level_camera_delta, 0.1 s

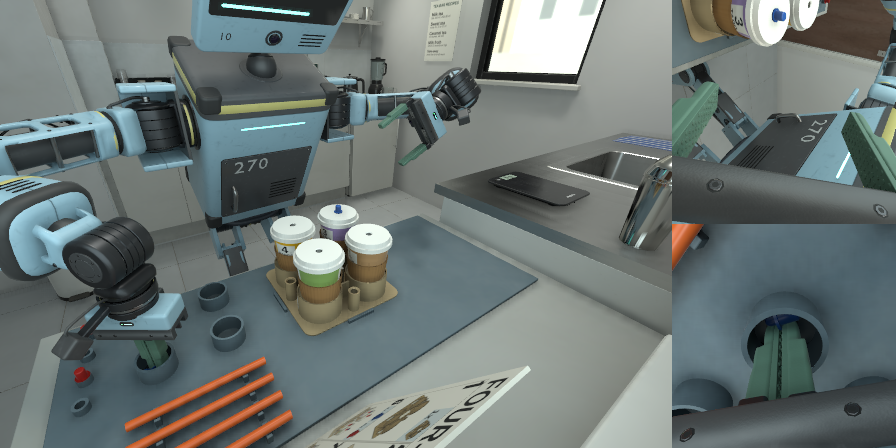R -280 421 316, 1 100 0, -100 1 0, 1. L 140 170 715, -77 54 -35, -54 -84 -10, 97. Base. Camera 446, 0 48 88, 100 -1 0

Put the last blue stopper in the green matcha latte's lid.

R500496501500500500501 L500500500500500500499 B500500500
